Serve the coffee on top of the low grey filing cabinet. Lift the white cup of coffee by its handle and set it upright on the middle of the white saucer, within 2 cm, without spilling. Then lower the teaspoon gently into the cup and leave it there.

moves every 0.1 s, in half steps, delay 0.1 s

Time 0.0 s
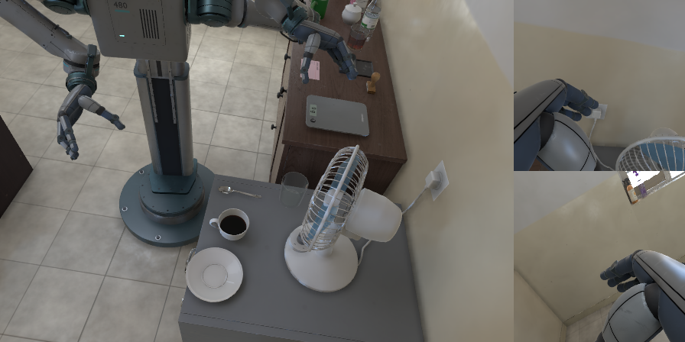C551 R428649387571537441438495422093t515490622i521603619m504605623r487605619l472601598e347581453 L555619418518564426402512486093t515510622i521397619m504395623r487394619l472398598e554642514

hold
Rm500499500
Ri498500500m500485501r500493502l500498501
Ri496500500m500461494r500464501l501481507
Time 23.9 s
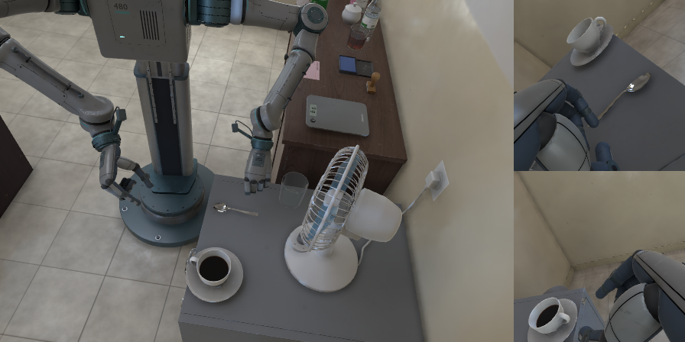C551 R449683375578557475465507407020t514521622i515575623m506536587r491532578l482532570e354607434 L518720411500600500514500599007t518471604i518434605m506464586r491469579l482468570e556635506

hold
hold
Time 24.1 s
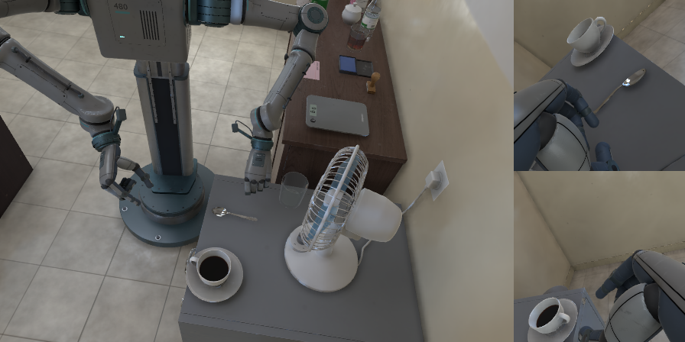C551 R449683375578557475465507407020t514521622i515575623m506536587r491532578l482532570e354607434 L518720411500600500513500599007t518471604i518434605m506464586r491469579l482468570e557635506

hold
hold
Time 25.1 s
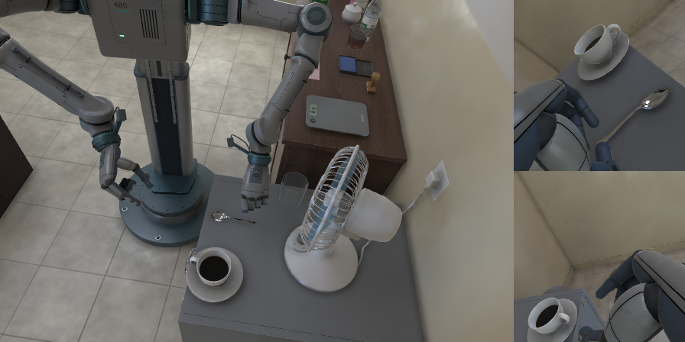C551 R449683375578557475465507407020t514521622i515575623m506536587r491532578l482532570e355607434 L516718393500600500511500599007t518471604i518434605m506464586r491469579l482468570e554623481

L499506485498498501500
L500502496
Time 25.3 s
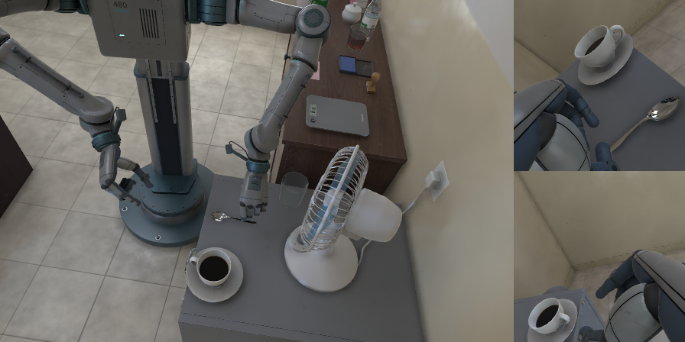C551 R449683375578557475465507407020t514521622i515575623m506536587r491532578l482532570e355607434 L516720389500600501511499599007t518471604i518434605m506464586r491469579l482468570e553622476

hold
hold
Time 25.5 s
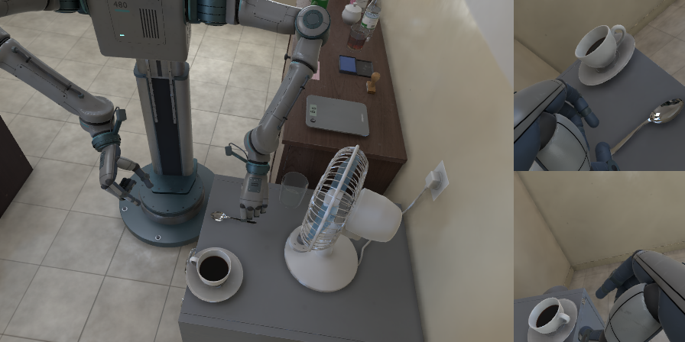C551 R449683375578557475465507407020t514521622i515575623m506536587r491532578l482532570e355607434 L516720388500600500510500600007t518471604i518434605m506464586r491469579l482468570e552622475

L500514500
L502530499500498500500
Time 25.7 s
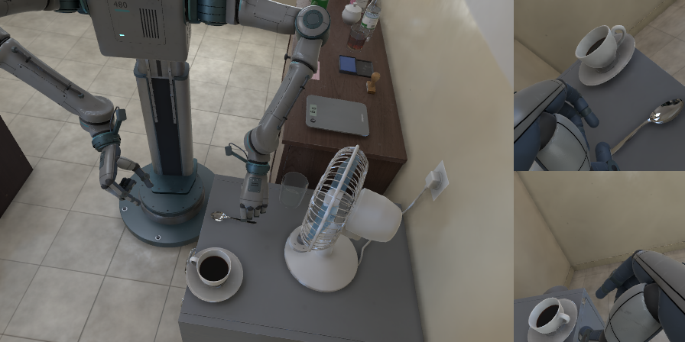C551 R449683375578557475465507407020t514521622i515575623m506536587r491532578l482532570e354607434 L516720388500600500510500600007t518471604i518434605m506464586r491469579l482468570e552622475

L502538499
L501538497500498500500
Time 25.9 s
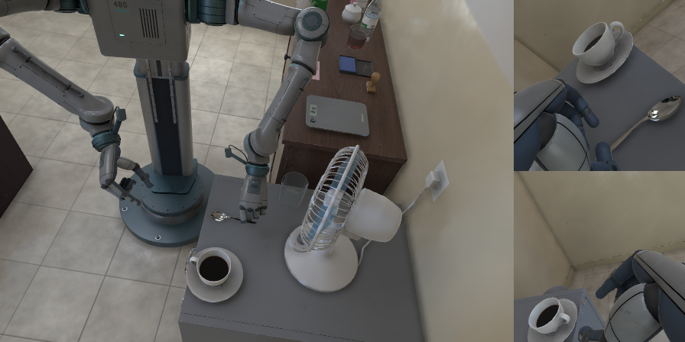C551 R449683375578557475465507407020t514521622i515575623m506536587r491532578l482532570e354607434 L516723388500600500509500600007t518471604i518434605m506464586r491469579l482468570e552623474

L499532498
L500526500
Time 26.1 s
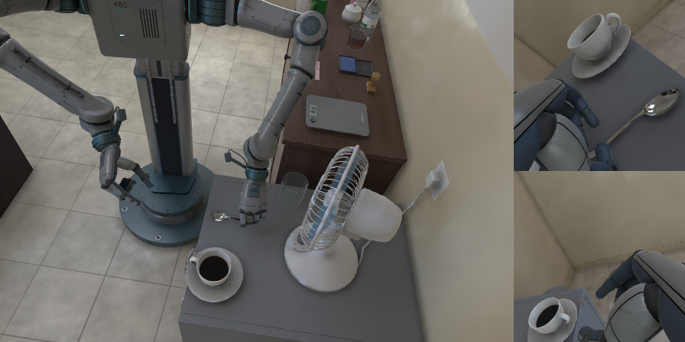C551 R449683375578557475465507407020t514521622i515575623m506536587r491532578l482532570e355607434 L516727388500600500509500600007t518471604i518434605m506464586r491469579l482468570e551624472

L500522500
L502518499
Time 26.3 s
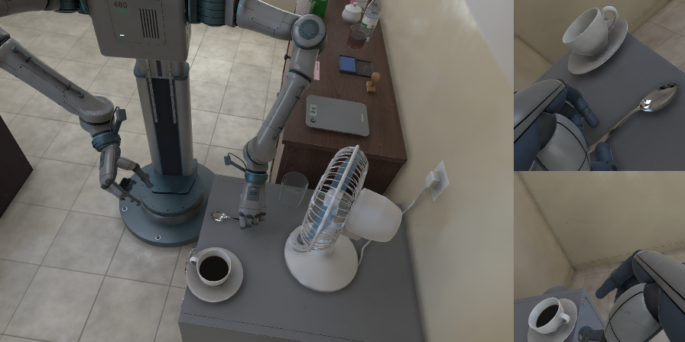C551 R449683375578557475465507407020t514521622i515575623m506536587r491532578l482532570e355607434 L516730388500600500509500600007t518471604i518434605m506464586r491469579l482468570e550626470

L500510500
hold
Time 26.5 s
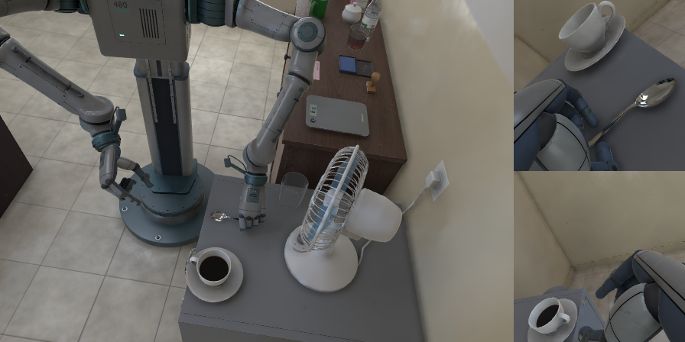C551 R449683375578557475465507407020t514521622i515575623m506536587r491532578l482532570e355607434 L516732388500600500509500600007t518471604i518434605m506464586r491469579l482468570e550627469

hold
hold
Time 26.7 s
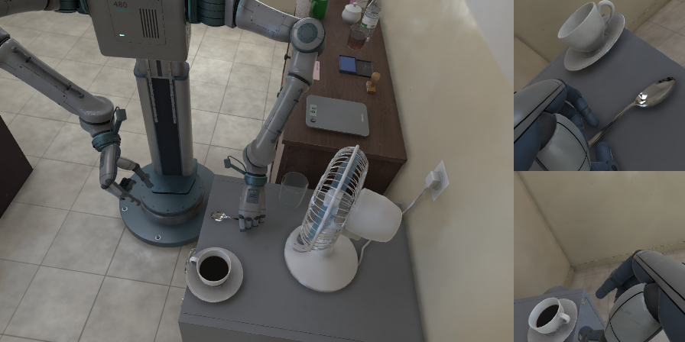C551 R449683375578557475465507407020t514521622i515575623m506536587r491532578l482532570e355607434 L516733388500600500509500600007t518471604i518434605m506464586r491469579l482468570e550627469

L502502499
L502504499
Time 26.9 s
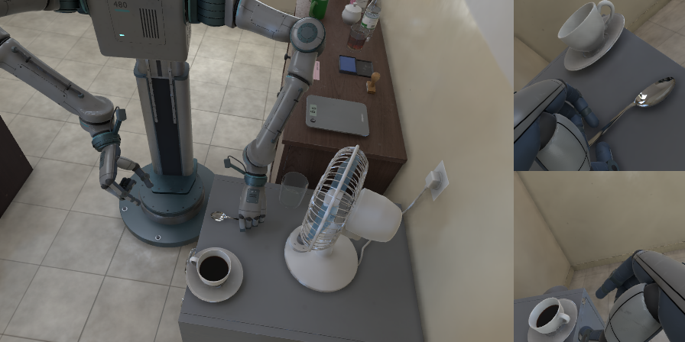C551 R449683375578557475465507407020t514521622i515575623m506536587r491532578l482532570e354607434 L516733388500600500509500600007t518471604i518434605m506464586r491469579l482468570e550627469

Li500499500
L501504502
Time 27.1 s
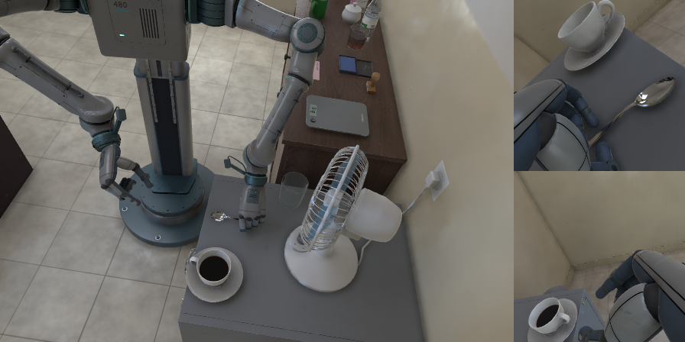C551 R449683375578557475465507407020t514521622i515575623m506536587r491532578l482532570e354607434 L516733388500600500509500600007t518471604i518434605m506464586r491469579l482468570e550627469

hold
hold
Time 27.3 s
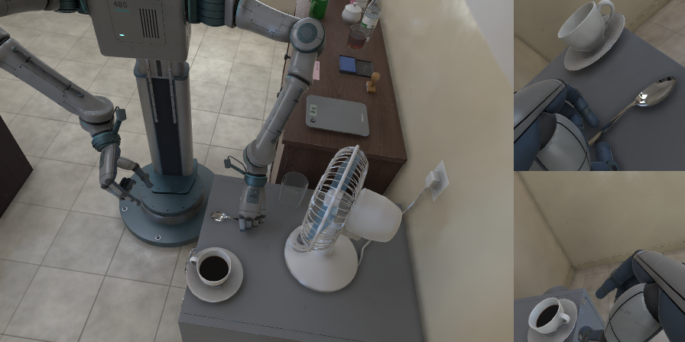C551 R449683375578557475465507407020t514521622i515575623m506536587r491532578l482532570e354607434 L516733388500600500509500600007t518471604i518434605m506464586r491469579l482468570e550627469

L500506500
L500508500
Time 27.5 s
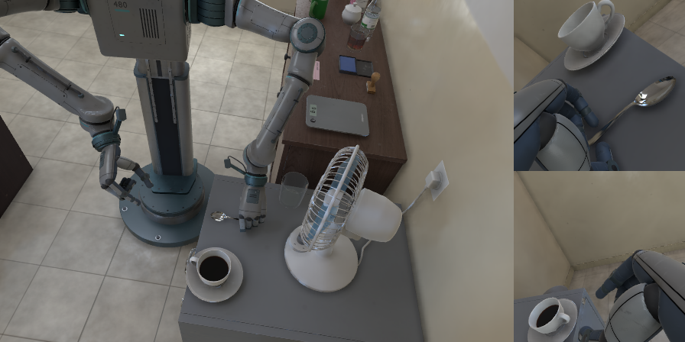C551 R449683375578557475465507407020t514521622i515575623m506536587r491532578l482532570e354607434 L516733388500600500509500600007t518471604i518434604m506464586r491469579l482468570e550627469

hold
hold
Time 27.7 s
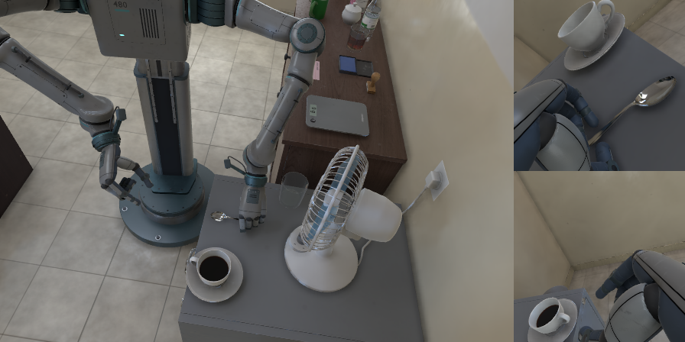C551 R449682375578557475465507407020t514521622i515575623m506536587r491532578l482532570e354607434 L516733388500600499508501600007t518471604i518434604m506464586r491469579l482468570e550627469

Lt500495501i500503501
Li500504501
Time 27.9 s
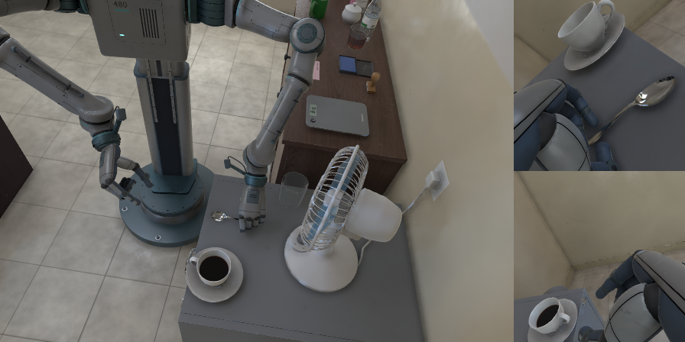C551 R449682375578557475465507407020t514521622i515575623m506536587r491532578l482532570e354607434 L516733388500600499508501600007t518471604i518434604m506464586r491469579l482468570e550627469

Lt500496500
Lt500497500i501504500
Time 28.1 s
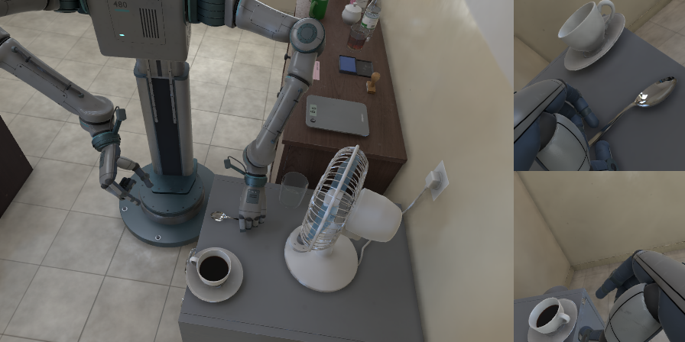C551 R449683375578557475465507407020t514521622i515575623m506536587r491532578l482532570e354607434 L516733388500600499508501600003t518468604i518436604m506464586r491469579l482468570e550627469

Li501504500
Lt500502500i501504499
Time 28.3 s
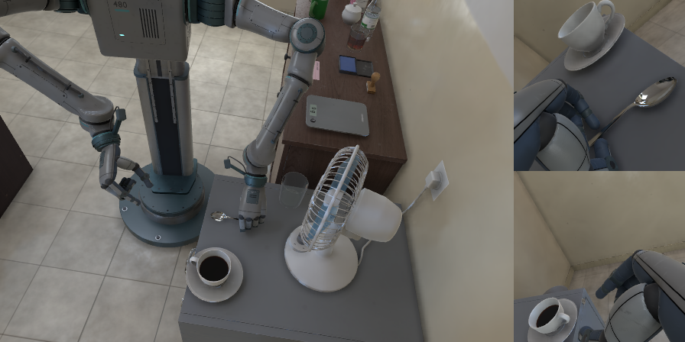C551 R449683375578557475465507407020t514521622i515575623m506536587r491532578l482532570e354607434 L516733388500600499508501600001t518466604i518438604m506464586r491469579l482468570e550627469

Lt500504500i500504499
Li500504500
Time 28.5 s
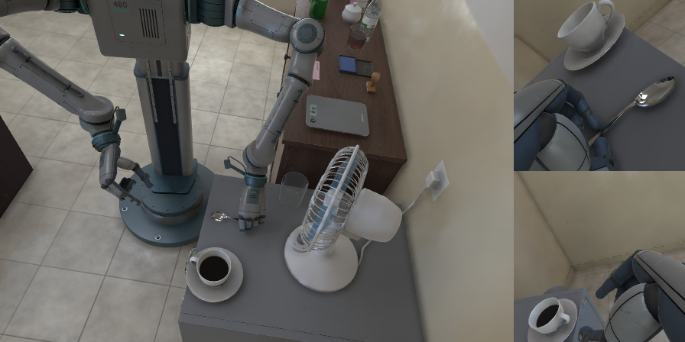C551 R449683375578557475465507407020t514521622i515575623m506536587r491532578l482532570e354607434 L516733388500600500508500600000t517465603i519440604m506464586r491469579l482468570e550627469

Li500504500
Li500504500
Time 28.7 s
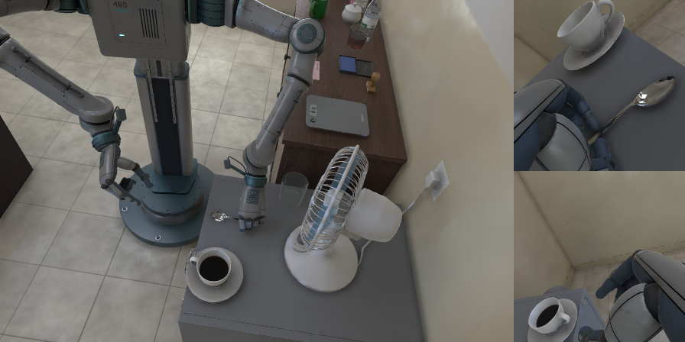C551 R449683375578557475465507407020t514521622i515575623m506536587r491532578l482532570e354607434 L516733388500600500508500600000t517467603i519443603m506464586r491469579l482468570e550627469

Lt500501501i500500501
Lt500498500i500502499m500500499r500500497l501500499
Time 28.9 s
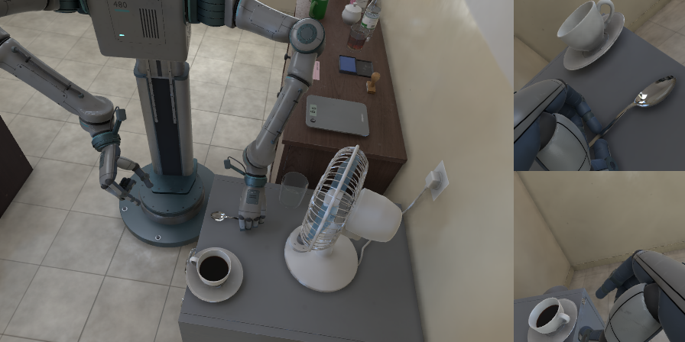C551 R449683375578557475465507407020t514521622i515575623m506536587r491532578l482532570e354607434 L516733388500600500508500600000t517468603i519445603m506464586r491469579l482468570e550627469

Lt500496500i500503498m500502496r500501496l501501496
Li501503498r500501496l502501496
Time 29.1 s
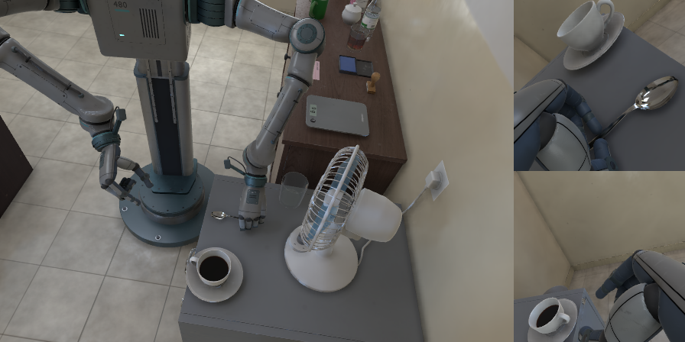C551 R449683375578557475465507407020t514521622i515575623m506536587r491532578l482532570e354607434 L516733388500600500508500600000t517467603i520446603m506464586r491469578l482468570e550627469

Lt501497500i501503498m500502496r500501496l502501496
Lm500502496r500501496l501501496
